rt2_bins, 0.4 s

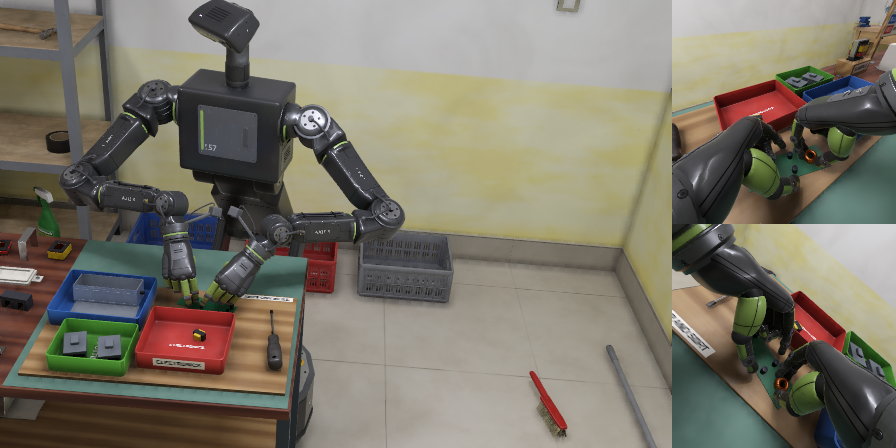R 478 43 27, -6 10 -99, 91 42 -1, 15, tips 13 33 124, 23 61 125, 6 65 125, -10 43 56, -22 41 51. L 482 91 42, -4 -57 -82, -100 8 -1, 28, tips 15 -17 124, 15 -77 125, 6 -43 74, -10 -40 66, -22 -39 59. Base. Camera 1926 640 1165, -85 -15 -51, -22 97 7

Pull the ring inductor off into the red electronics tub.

0 128 128 128 128 128 128 255 129 128 128 128 128 128 128 128 128 128 128 128 128 129 128 134 134 128 128 129 98 181 128 128 128 128 128 128 128 128 128 128 128 128 128 128 128 128 128 128
